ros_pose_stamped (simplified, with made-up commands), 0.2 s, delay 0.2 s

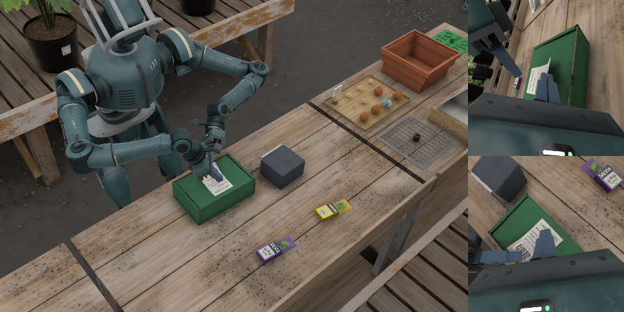R 570 -4 135, 31 45 -84, 81 -58 -1, 0. L 489 16 108, 58 -68 -45, -59 4 -81, 0. Base. Camera 1431 -716 1382, -52 47 -72, 65 76 2
right_pose: {position: {x: 0.5700, y: -0.0044, z: 0.1353}, orientation: {x: -0.853, y: -0.438, z: -0.253, w: 0.133}}
right_gripper: {position: 0.0000}
left_pose: {position: {x: 0.4892, y: 0.0162, z: 0.1080}, orientation: {x: -0.461, y: 0.716, z: -0.519, w: 0.072}}
left_gripper: {position: 0.0003}
base: {forward: 0.0000, left: 0.0000, turn_left: 0.000}

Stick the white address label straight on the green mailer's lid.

right_pose: {position: {x: 0.5714, y: 0.0047, z: 0.0938}, orientation: {x: -0.854, y: -0.434, z: -0.253, w: 0.132}}
right_gripper: {position: 0.0002}
left_pose: {position: {x: 0.4874, y: 0.0161, z: 0.0963}, orientation: {x: -0.460, y: 0.716, z: -0.520, w: 0.073}}
left_gripper: {position: 0.0001}
